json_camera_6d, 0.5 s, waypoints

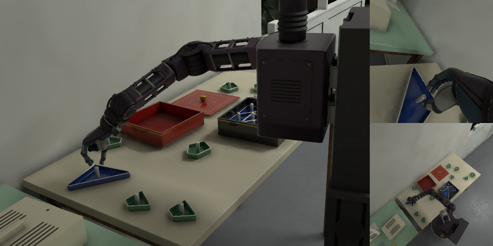R -268 115 1329, 3 92 40, -100 -1 9, 20, tips 13 23 105, 20 55 106, 5 56 105, -8 34 56, -18 33 50. Base. Camera 673, -8 -91 -40
{"arm": {"position": [-0.268, 0.115, 1.329], "rotation": [-0.088, 0.400, -0.912, -0.996, -0.012, 0.091], "gripper": 0.020, "thumb": [0.013, 0.023, 0.105], "index": [0.020, 0.055, 0.106], "middle": [0.005, 0.056, 0.105], "ring": [-0.008, 0.034, 0.056], "little": [-0.018, 0.033, 0.050]}, "base": [0.000, 0.000, 0.000]}

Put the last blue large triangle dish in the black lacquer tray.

{"arm": {"position": [-0.265, 0.138, 1.339], "rotation": [-0.096, 0.410, -0.907, -0.995, -0.014, 0.099], "gripper": 0.020, "thumb": [0.013, 0.023, 0.105], "index": [0.020, 0.055, 0.106], "middle": [0.005, 0.056, 0.105], "ring": [-0.009, 0.034, 0.055], "little": [-0.018, 0.033, 0.049]}, "base": [0.000, 0.000, 0.000]}
